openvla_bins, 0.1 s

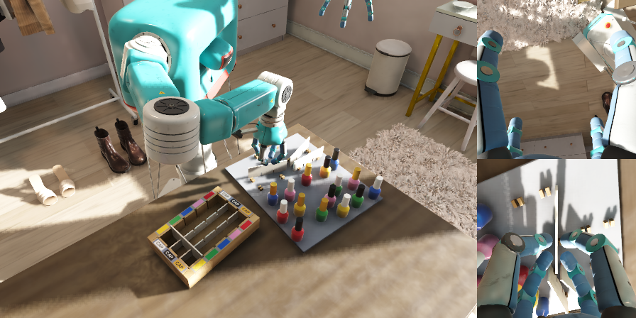R 81 -2 912, 1 73 68, 49 -60 63, 17, tips 0 -15 123, 15 0 123, 0 15 123, -15 0 123. L 327 -440 1032, 1 73 68, -33 65 -69, 126, tips 0 73 123, 73 0 123, 0 -73 123, -73 0 123. Base. Camera 692, -1 -73 -68

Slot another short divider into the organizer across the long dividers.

128 131 130 128 128 128 35 128 128 128 128 128 128 128 128 128 128 128 128 128 128 128 128 128 128 255 128 128 128 128 128 128 128 128 128 128 128 128 128 128 128
